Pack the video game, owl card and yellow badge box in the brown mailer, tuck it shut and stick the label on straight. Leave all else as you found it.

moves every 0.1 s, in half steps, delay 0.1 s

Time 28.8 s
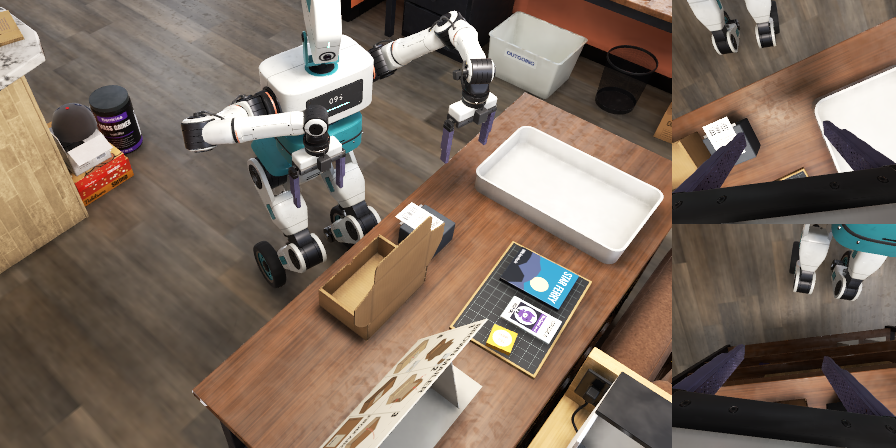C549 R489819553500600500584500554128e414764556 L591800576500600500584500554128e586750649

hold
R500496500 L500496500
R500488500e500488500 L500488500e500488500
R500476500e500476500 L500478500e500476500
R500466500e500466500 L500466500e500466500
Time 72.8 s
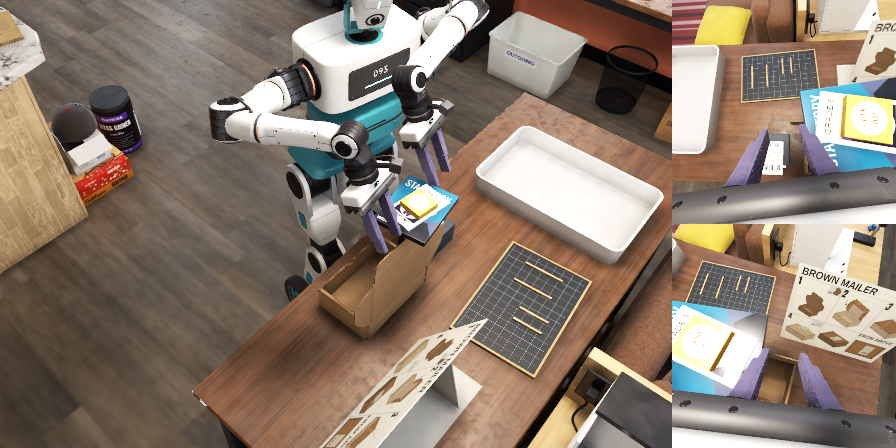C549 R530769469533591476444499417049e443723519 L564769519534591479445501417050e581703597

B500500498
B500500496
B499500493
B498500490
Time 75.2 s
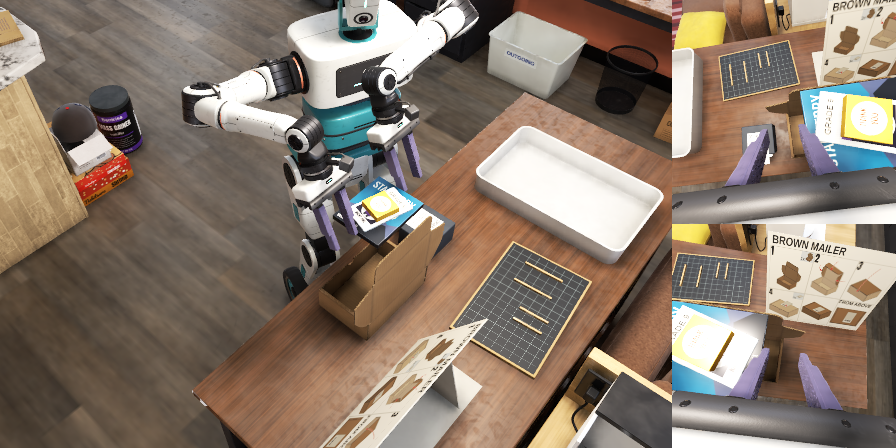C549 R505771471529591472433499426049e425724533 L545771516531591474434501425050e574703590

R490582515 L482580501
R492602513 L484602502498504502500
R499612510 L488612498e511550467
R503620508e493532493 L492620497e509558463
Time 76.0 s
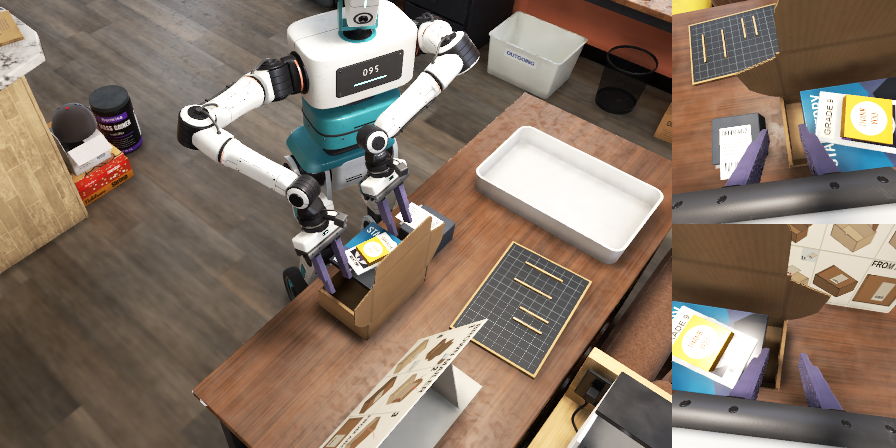C549 R503816472529591472432499427049e420738531 L543816517531591474433501426050e576722579

R512602502 L501600490e513588478
R512588500 L501586490e514582486
R512576500 L502574488e511572491
R514564500 L501564490e509564495
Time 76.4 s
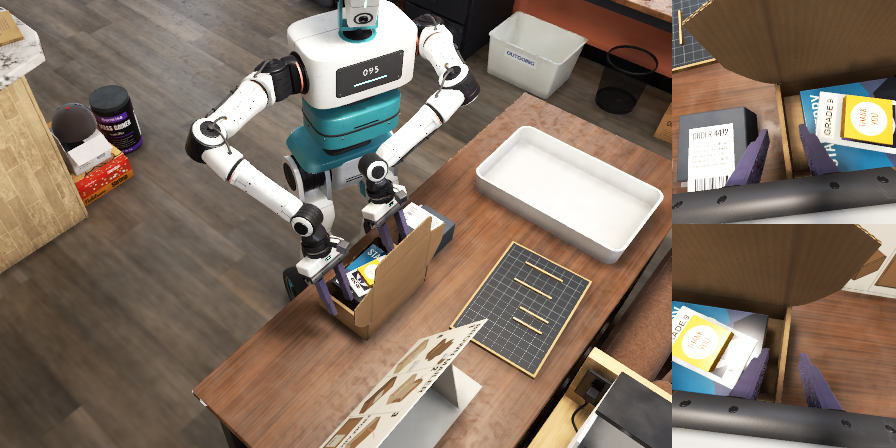C549 R504837471529591472432499427049e425745527 L545837515531592474433501426050e579741573

R512554502 L501554492e505554497
R510542503 L499540492e502538498
R507532505 L497530494
R507520505 L495520495
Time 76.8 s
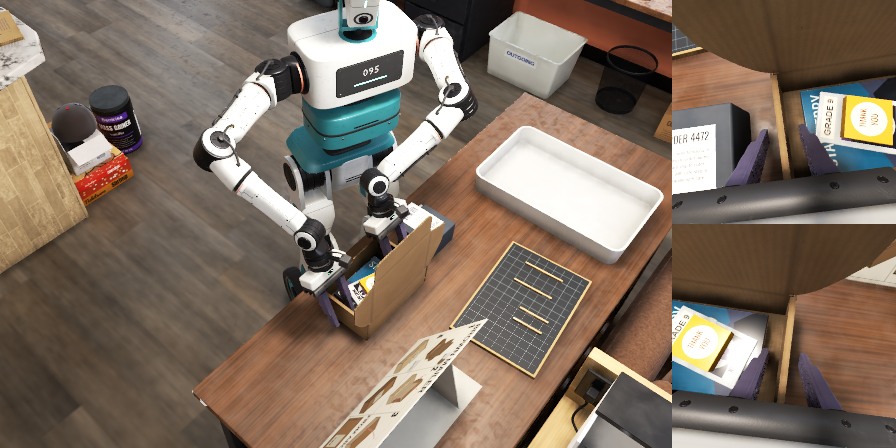C549 R505848470529591472432499426049e429750525 L546848514531592474433501426050e580753572

R507510505 L495510495
hold
R507502507502500498500 L497502495
hold
hold
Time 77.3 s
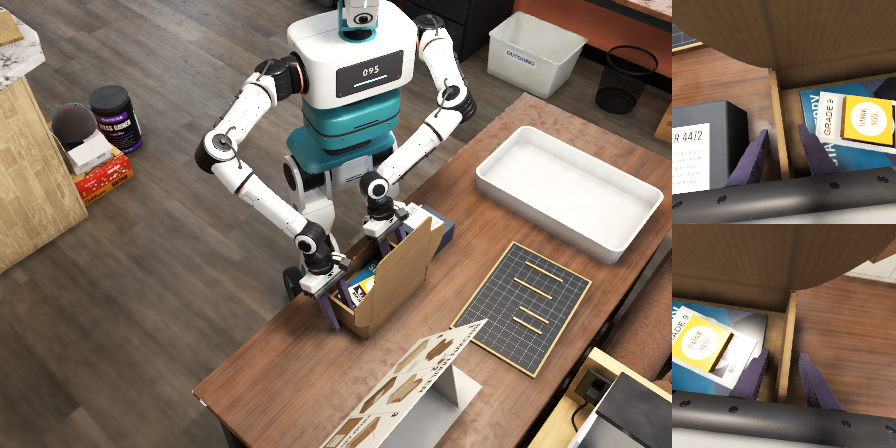C549 R505850470529591472432499427049e430751524 L546850514531591473432501426050e579755572

R504500503 L498502498
R502500500 L502502502
R498500498 L503500505
R497498495 L505500507
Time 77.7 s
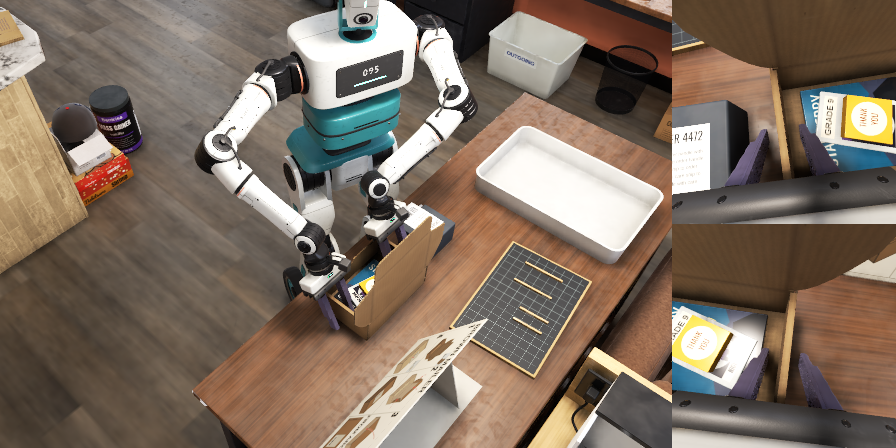C549 R505850470530591472432500427050e430751524 L546850515530591472432500426051e580755573

R495492495 L506490503
R498480500 L502478500
R500462500 L500460500
R500444500 L502444500
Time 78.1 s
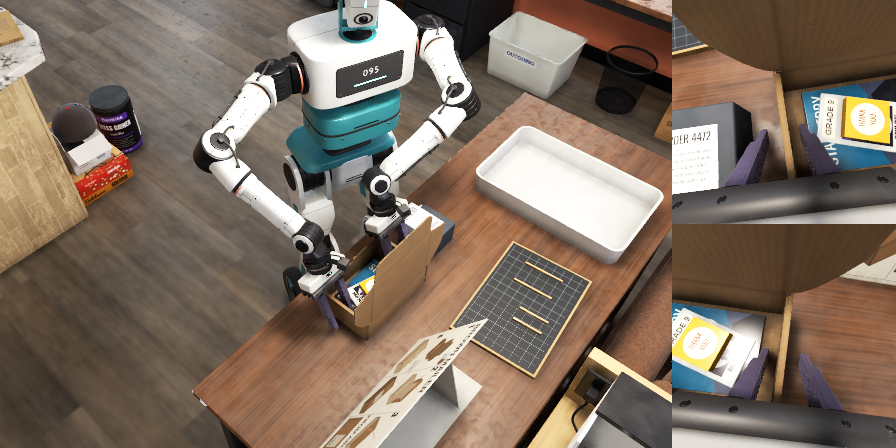C549 R504847469530591473432500426050e429751525 L547847515530591472432500427051e582753573

R500420500 L504422501
R502402502e480462513 L504406503
R501390504500502500500e484454514 L507392505
R503384506 L513384506500502498500
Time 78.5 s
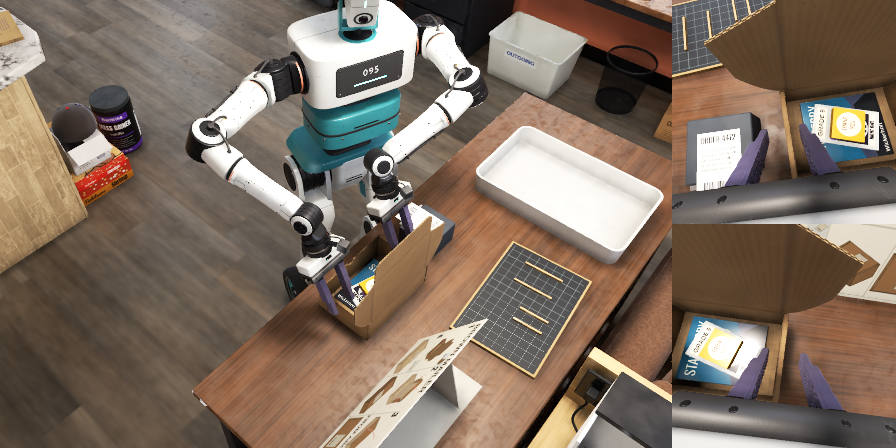C549 R504829469530591472432500427050e425744527 L547829516530591472432500427051e585743574

R503378508500502500500 L517378506
R503374508500502500500 L519376509500502500500
R505374509500504500500 L519374511500504500500
R507374511500504500500e505456511 L523376511500504498500
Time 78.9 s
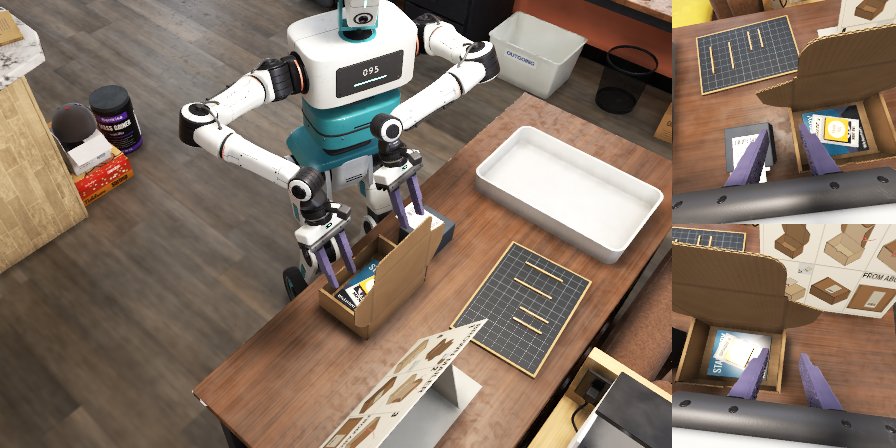C549 R505798471530591471430500428050e421734531 L552798517529591471430499428051e592725581

R510382518500506500500e506452513 L531384512500504498500
R511392526498510500500e508454513 L538394515500506498500
R517410541496514497500 L553414524498508498500
R525428554496520497500 L568432532498510498500
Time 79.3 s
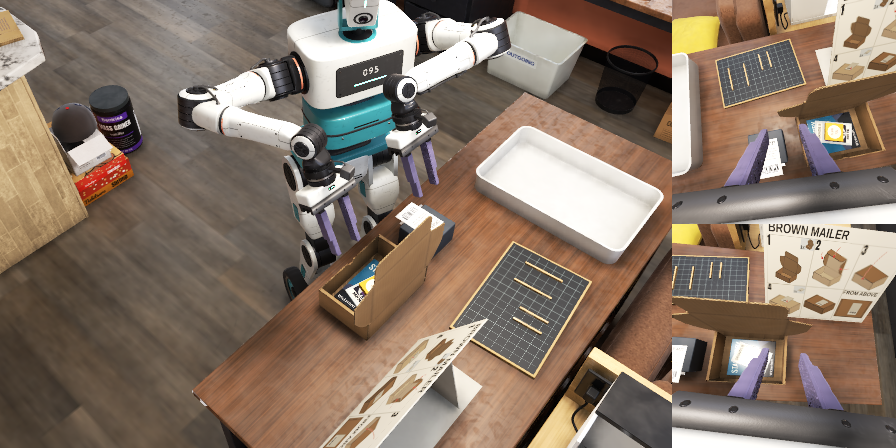C549 R507777476529590468426500432050e422726533 L558777520529591469427500431051e596717587

R529450567494524497500 L587454540496514497500
R532466575495526495500 L603472547496516497500
R529480569495526495500 L610482552496518497500
R523486556496522497500 L612486552497518495500e591516598
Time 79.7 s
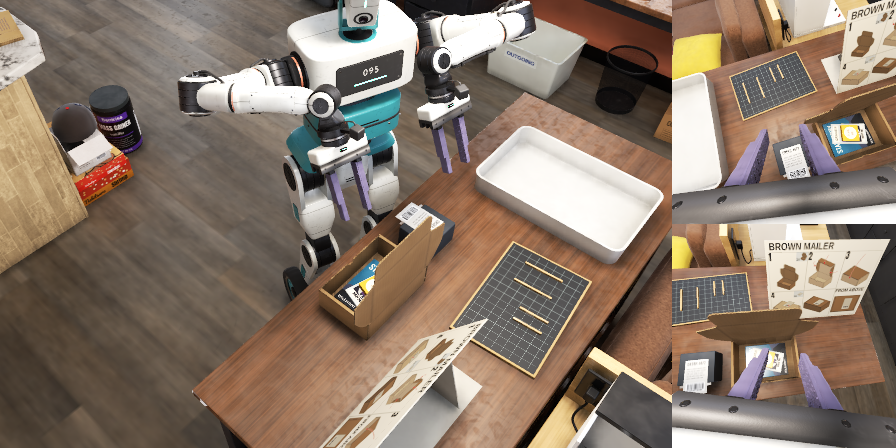C549 R513766491525588459415500447050e424719536 L578768530526589463420499440051e614714601

R515492540498514498500 L610490552497518495500e579522600
R511496526500508498500 L602492549499516496500e567530598
R505500511 L585492540498514498500
R502500502 L568494532498510498500
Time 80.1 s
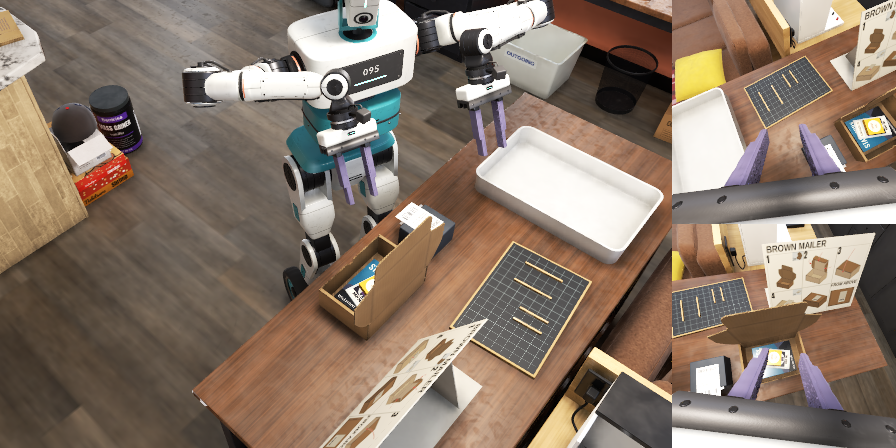C549 R516765499522587455410500456050e427714537 L601766541523587457413499451051e633719623

R500500500500500500500 L547496523500506498500
L530498514500504498500
hold
L504500501
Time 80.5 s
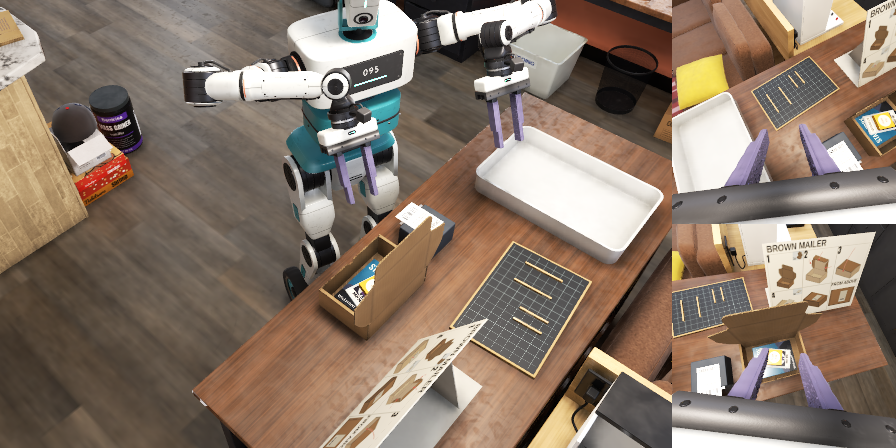C549 R516765499522587455410500456050e427714537 L610765545522587455410499456051e638724635

hold
hold
hold
B496500494
B488500482
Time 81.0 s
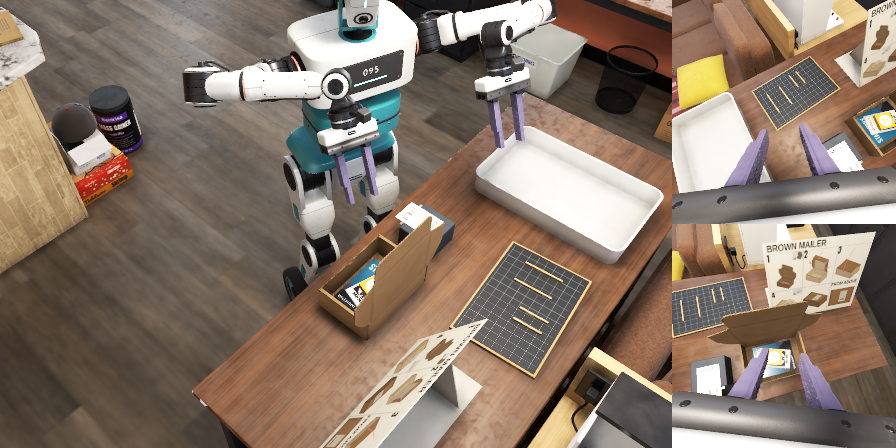C549 R516765499522587455410500456050e427714537 L611765545522587455410500456051e638724635

B479501469
R494496503 L494496503 B471501457
L496498501 B464502447
B458502438
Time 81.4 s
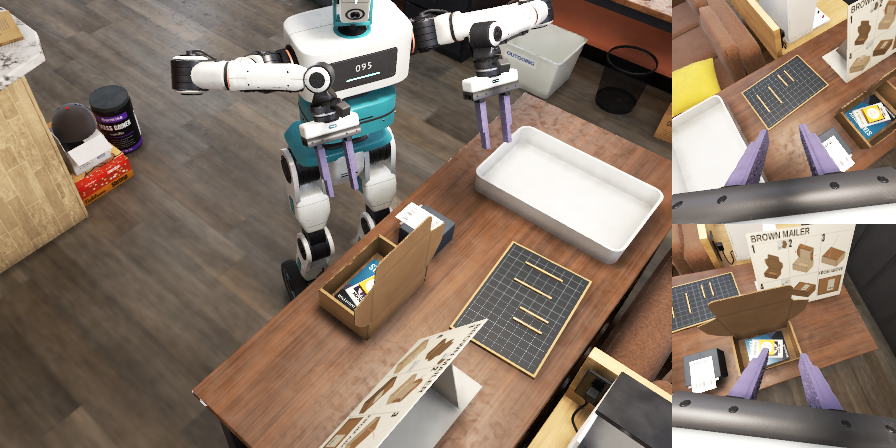C549 R501765506518587454407500464050e416714552 L599765544518587453407500464051e635724631

R498500502 B454503432
B451503428
B449503425
L500500500 B449503425
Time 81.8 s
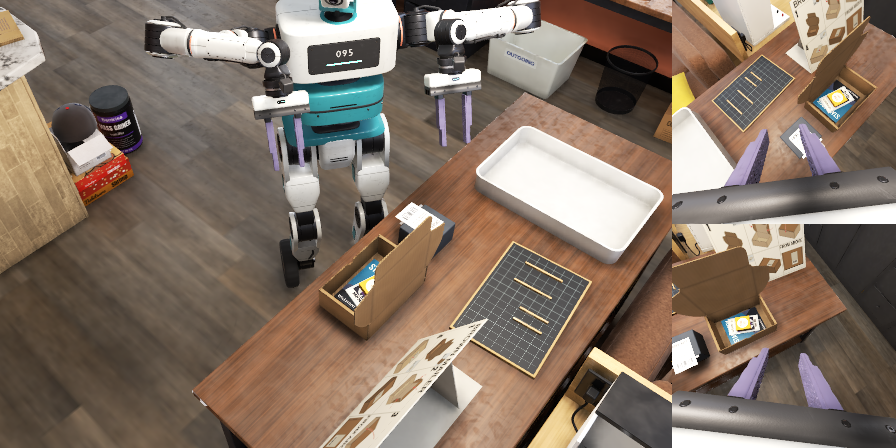C549 R468765528509587451401500483050e394714591 L572765546508587451401500483051e624724624

B451504427
B454504431
B459503438
B465502447
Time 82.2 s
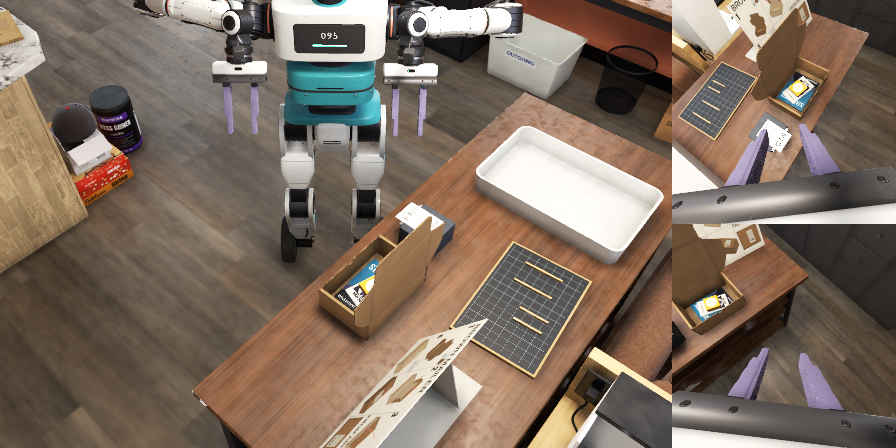C549 R439765560498587450400500505050e380714638 L543765554497587450400500505051e612724618

B471501457
L502502498 B478500468
R502500498 B487500480
R503500496 L502500498
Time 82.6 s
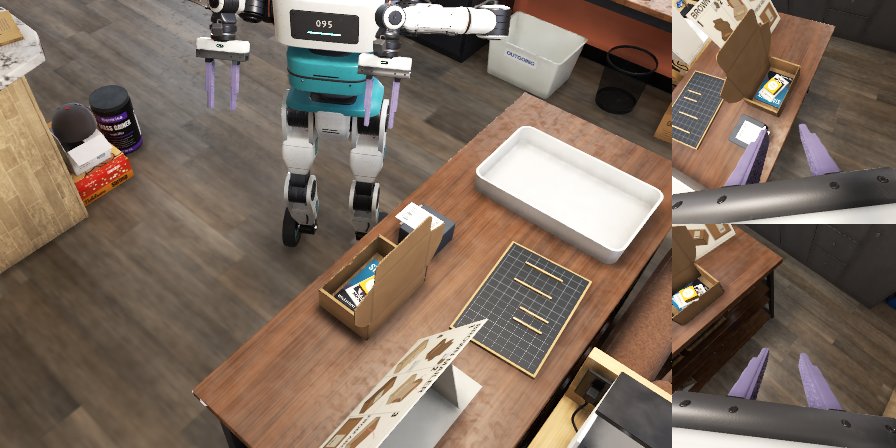C549 R424765583491587451402500519050e377714668 L527765563491587451402500519051e604724617

R503502494 L503502496 B505500496
L503502496 B513500493
B522500486
R498502498 B529499481
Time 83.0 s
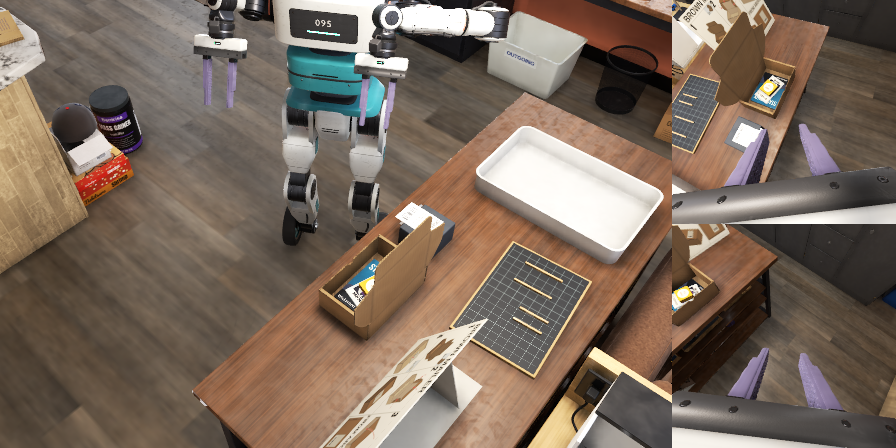C549 R422765583489587451402500521050e376714669 L525765561489586451402500521051e602724613

B537499476
R498502498 L498502498 B544499471
B550499467
B556498464
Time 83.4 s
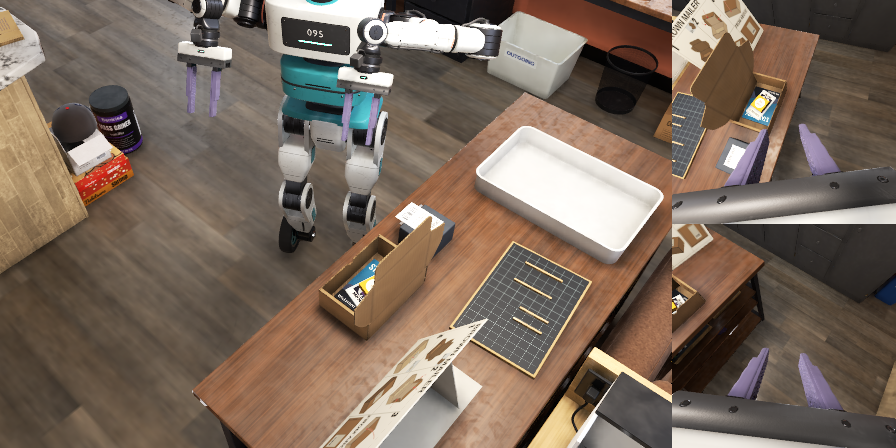C549 R411765574486587452404500528050e371714663 L511765544486586452404500528051e592724591

L498500500 B561497461
R498500500 B565497458
B567497456
L498500500 B569497455
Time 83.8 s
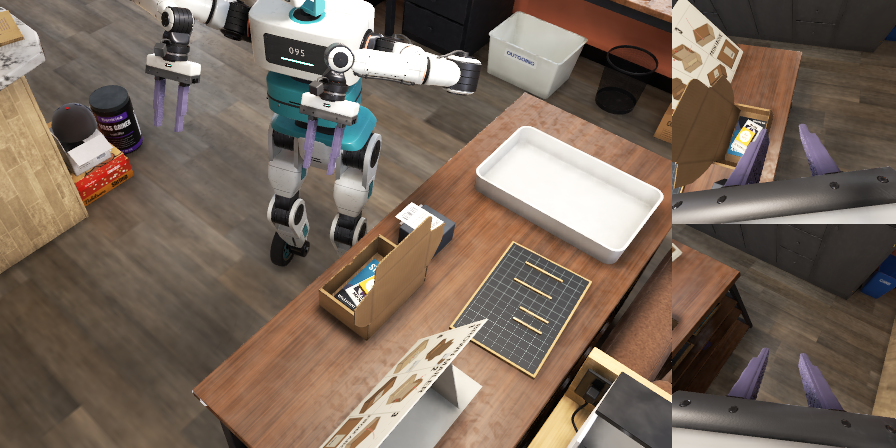C549 R390765560480587454408500539050e361714653 L486765519480587454408500539051e572724556

B570497455
B570497455
B568497455
B566498457
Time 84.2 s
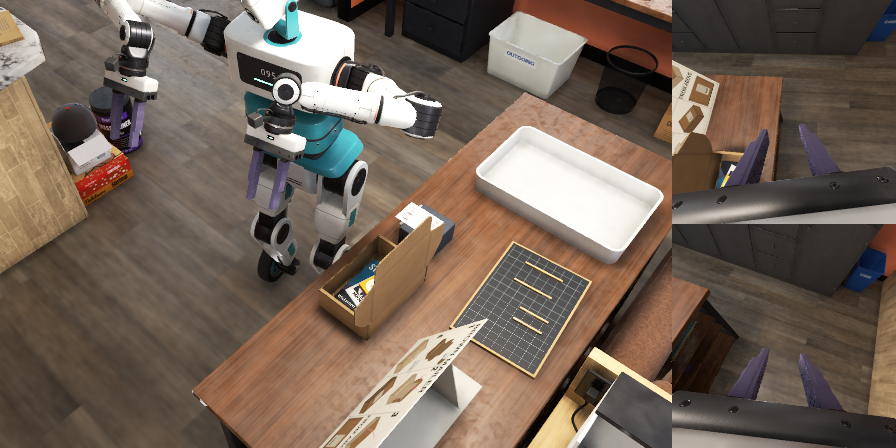C549 R364765547474587457414500551050e348714643 L453765493474587457414500552051e544724518

R500500502 B563498459
B559498462
B553498465
B547499469
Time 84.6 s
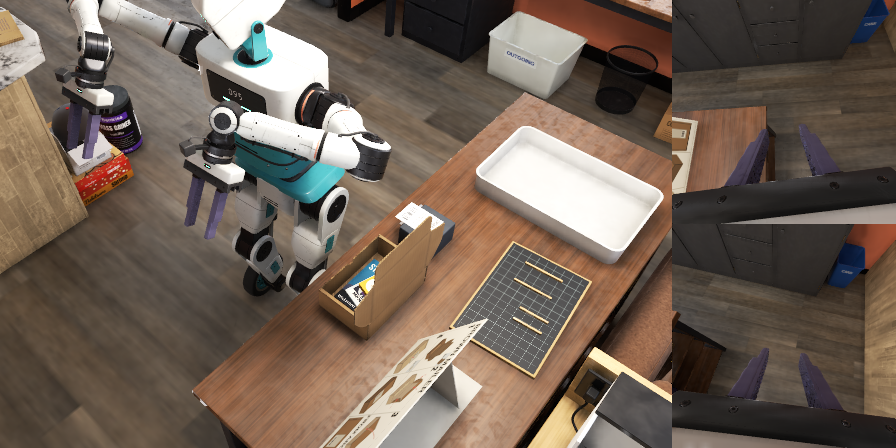C549 R338765538469587461421500562050e335714636 L421765473469587461421500562051e514724487

B541499473
B534499478
L502500500 B526499484
R502498500 L504498501 B517500489
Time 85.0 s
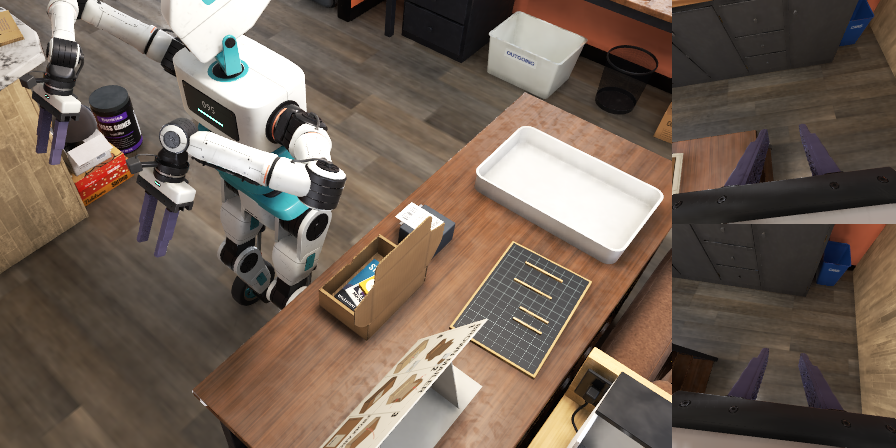C549 R321765535466587464427500568050e326714632 L398765463466587464427500568051e491724468

R504498501 B509500494
hold
hold
hold
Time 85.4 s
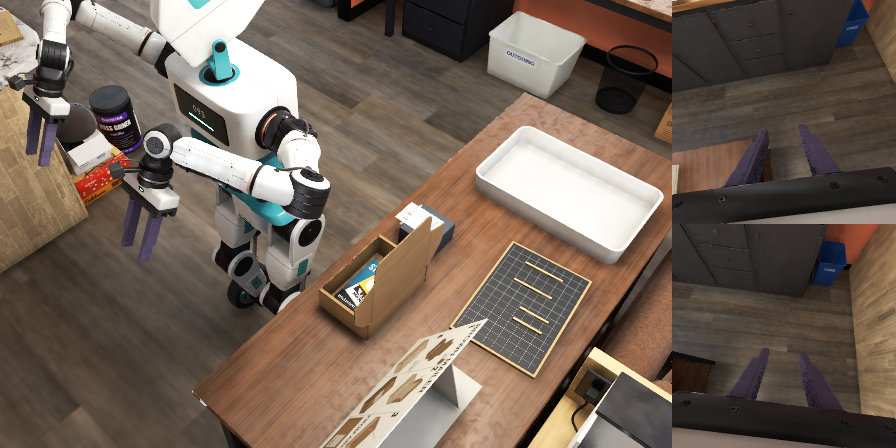C549 R317765534465587464428500570050e324714631 L392765460465587464428500570051e486724464

hold
hold
B500500502
B500500506
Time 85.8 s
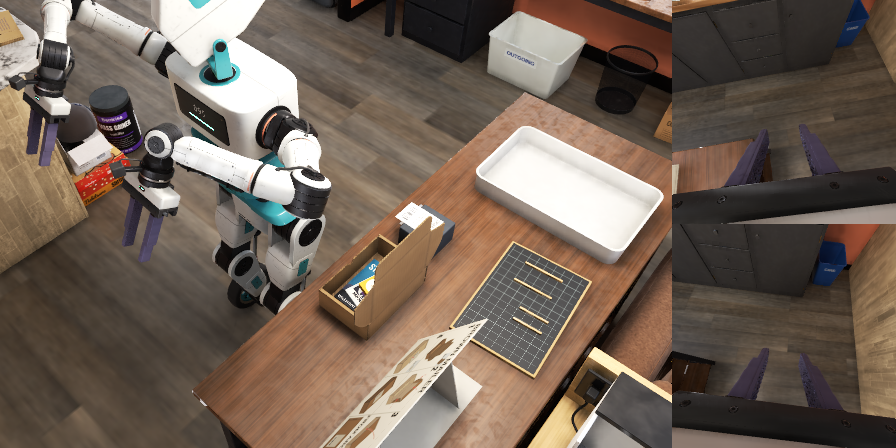C549 R317765534465587464428500570050e324714631 L392765460465587464428500570051e486724464

B500500513
B501500520
R500500498 B501500528
B501500534
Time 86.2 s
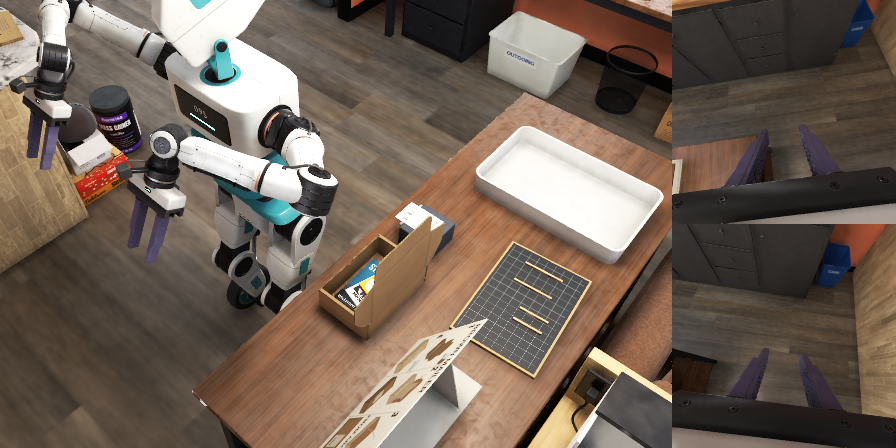C549 R319765529466587463426500567050e322714627 L397765459466587463426500567051e490724466

L502500500 B501500540
B502500546
R502500498 L502500498 B502500553
B501500558
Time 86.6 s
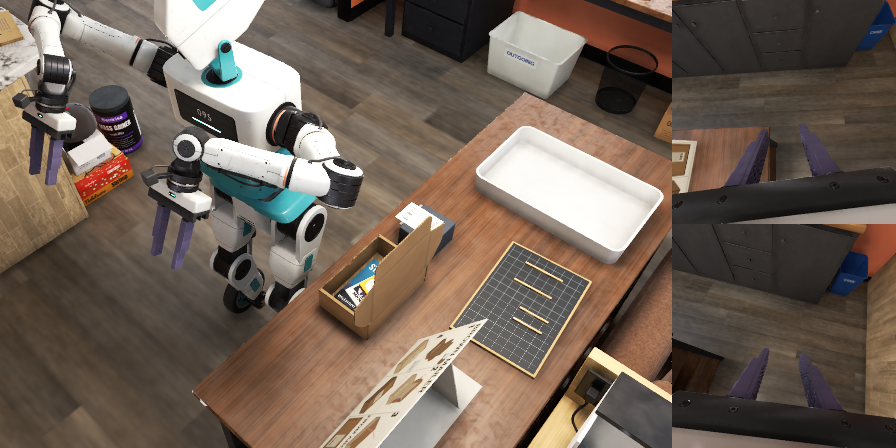C549 R326765515471587459418500558050e318714611 L412765454471587459418500558051e504724472

B501500563
B502500567
B502500571
B502500574
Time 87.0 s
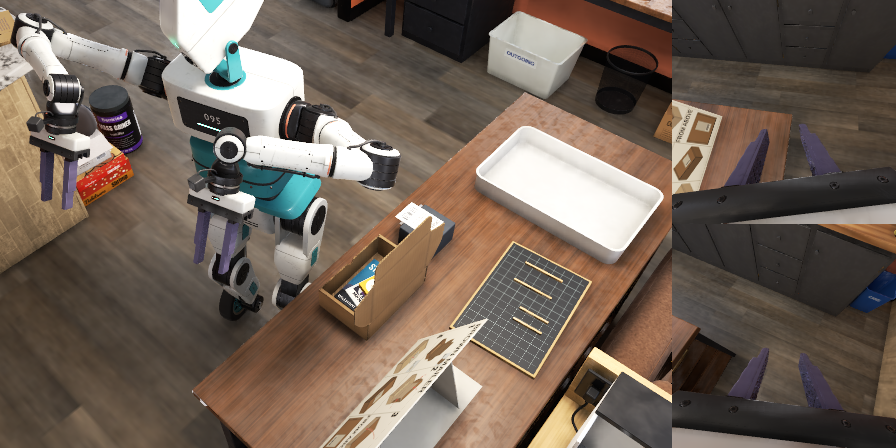C549 R342765493479587455409500541050e315714587 L438765450479586454409500541051e525724485

L502500500 B503500577
B503500580
R500500498 B502501582
B502501583
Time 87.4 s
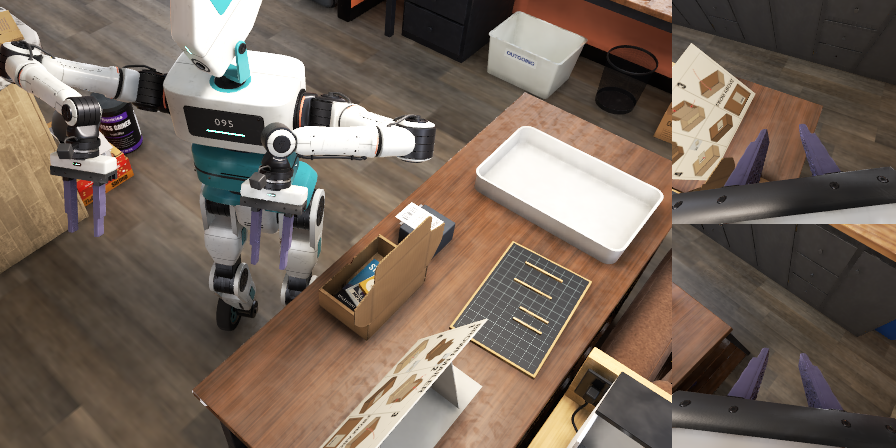C549 R366765472490587451402500519050e318714556 L469765452490587451402500519051e545724507

B502500584
B502500584
B503500583
B503500582
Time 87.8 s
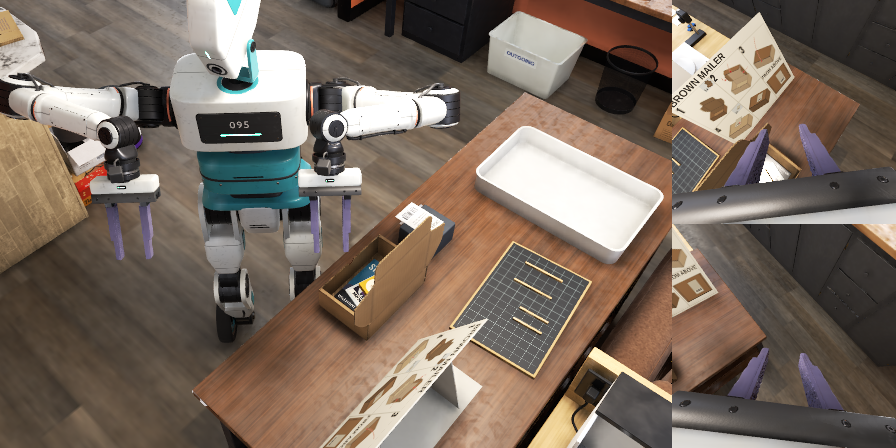C549 R397765455503587450400500494050e329714525 L502765462503587450400500494051e562724535

B502500580
B502500578
B502500575
B502500571
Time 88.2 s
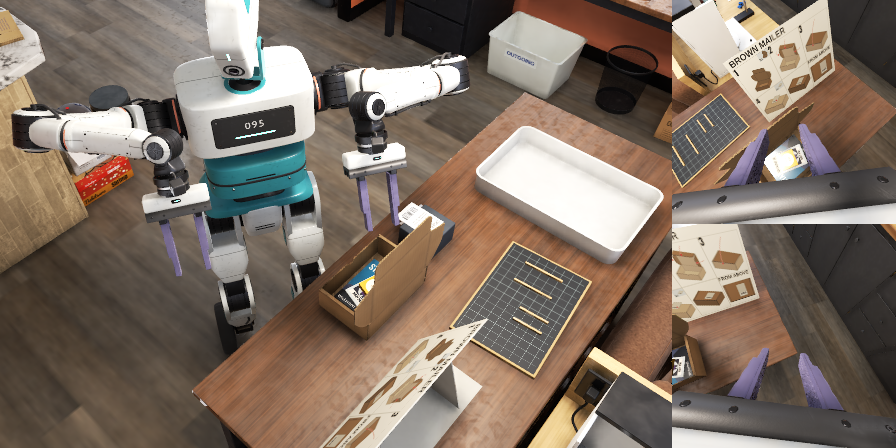C549 R430765447515587453405500469050e347714499 L529765480515587452405500470051e570724565

B502500567
B502500563
B502500558
R498500500 L498500500 B502500553
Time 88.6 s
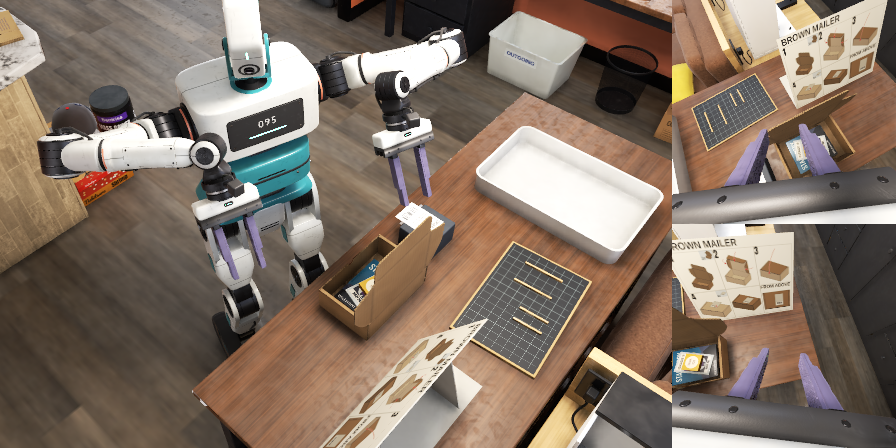C549 R458765447524587457413500450050e367714480 L549765500525587456413500450051e571724591

B501500547
R498500500 B501500541
B501500534
B501500528
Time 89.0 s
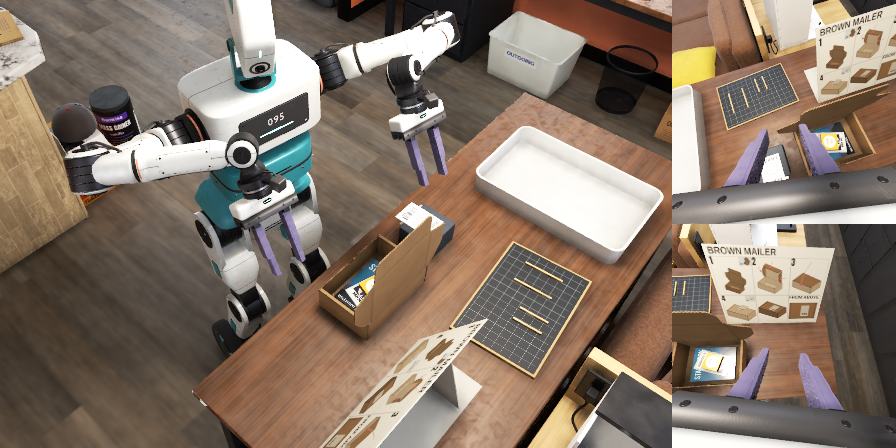C549 R478765450531587461421500438050e382714470 L560765516531587460421500438051e569724609

L500500498 B501500521
R498500500 B500500514
L498500498 B500500507
hold
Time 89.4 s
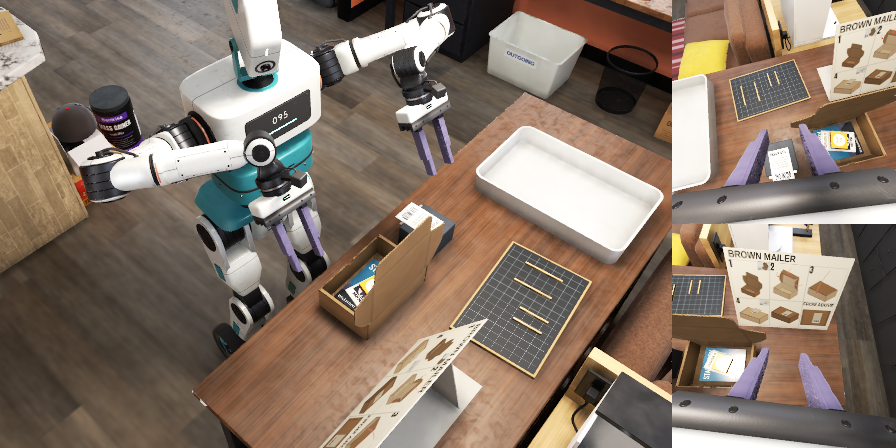C549 R487765453533587463426500433050e390714466 L565765524533587463426500433051e567724618

hold
hold
hold
R502506498506504499503 L496502497502508500500
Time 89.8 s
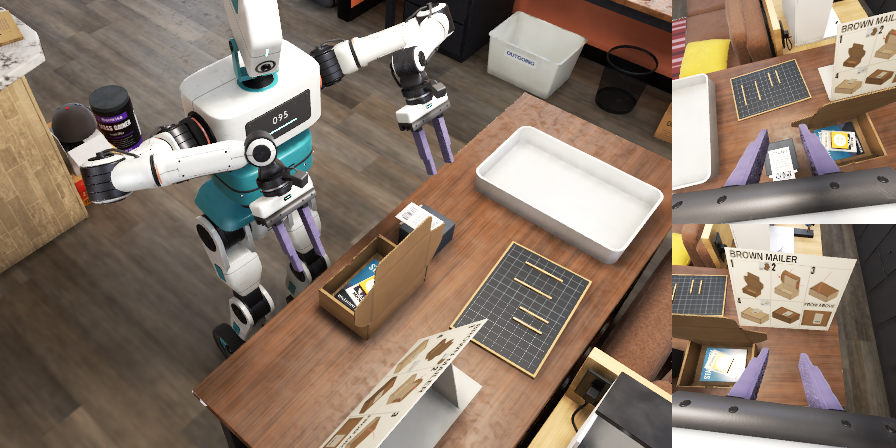C549 R487765453533587463426500433050e390714466 L564765524533587463426500433051e567724617

R505516497514512498500 L495506493504518501500
R509530493525522495500 L490510486510532499500
R515542492535528493500 L486514482514546498500
R520552487546536490500 L481518477516558498500
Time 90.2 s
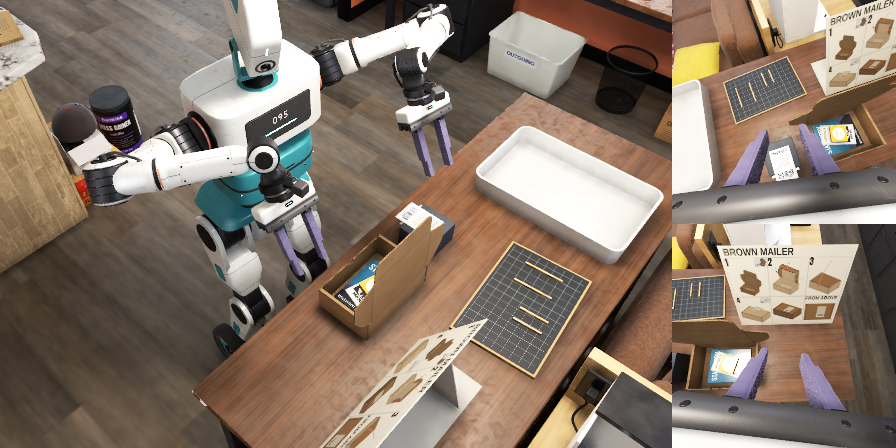C549 R488768452532590469420508440053e392715465 L563766522529588462418502443051e567725617

R522558485554544489500 L477522475518566501500
R524560485558546490500 L477522475520572499500
R524560485558546490500 L479522475520572499500
R526558485556546490500 L483526475520570499500e499504449
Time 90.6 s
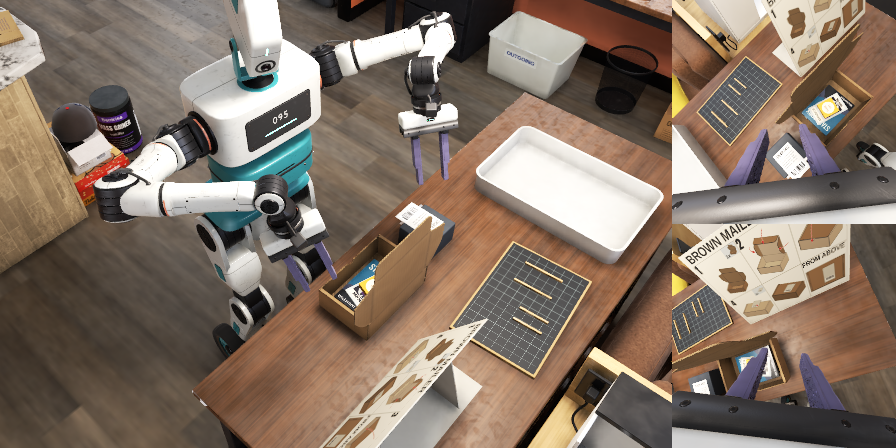C549 R493781450533594496408531475053e396723460 L559770517511593465401508489051e568728611

R528556486556546490500 L487530474520568499500e496504445
R531550482556546490500 L502538472518564499500
R533546478556546488500 L516546470516558498500
R540540475554546487500 L526548469512546500500
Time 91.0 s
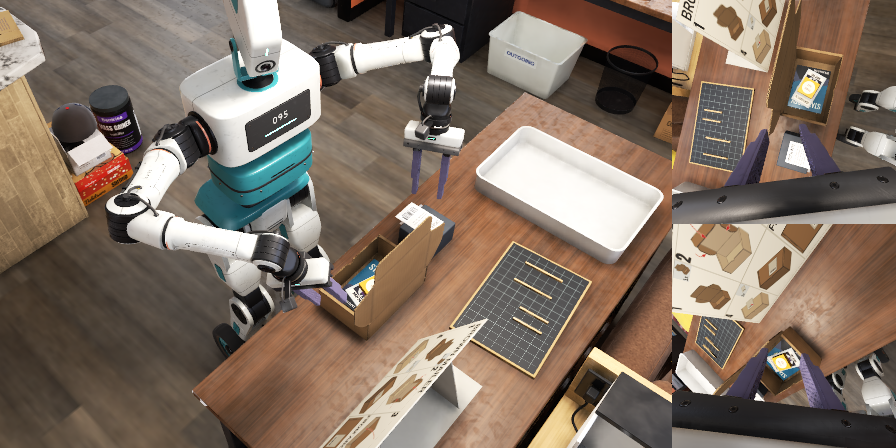C549 R499793446543587523411538524053e399734456 L556777511497598478409506540051e568730598

R542536472554546489500 L530546472508536499500
R547530470556546490500 L525534481506524499500
R547528470556544490500 L516522488504514499500
R540524471548540491500 L507510493500508498500
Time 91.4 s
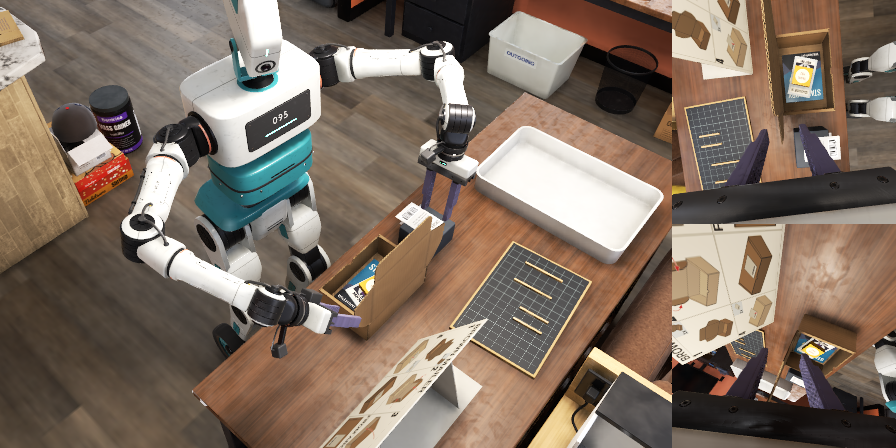C549 R508801440561570538430525566053e403746454 L562787506492599488424502565051e566734588

R534518474540534491500
R525512481529526494500
R516508488517516496500
R507504493506508497500
